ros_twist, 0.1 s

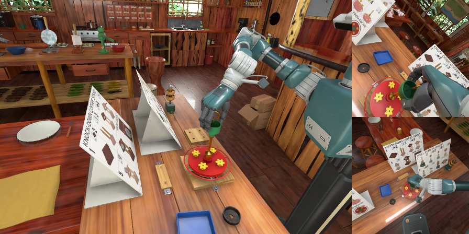R 471 23 233, 0 0 -100, 79 62 0, 51, tips 15 14 124, 24 80 125, 6 80 126, -10 40 66, -21 39 60. Base. Camera 587 576 593, 3 -85 -52, -100 -6 4

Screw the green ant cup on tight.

twist: {linear: {x: -0.003, y: 0.002, z: -0.001}, angular: {x: -0.03, y: -0.03, z: 0.06}}
gripper: {position: 0.044}
thumb: {thumb_x: 0.001, thumb_y: -0.018, thumb_z: 0.000}
index: {index_x: 0.000, index_y: -0.015, index_z: 0.000}
middle: {middle_x: 0.000, middle_y: -0.015, middle_z: 0.000}
ring: {ring_x: 0.000, ring_y: 0.000, ring_z: 0.000}
little: {little_x: 0.000, little_y: 0.000, little_z: 0.000}
cmd_vel: {linear: {x: 0.000, y: 0.000}, angular: {z: 0.00}}
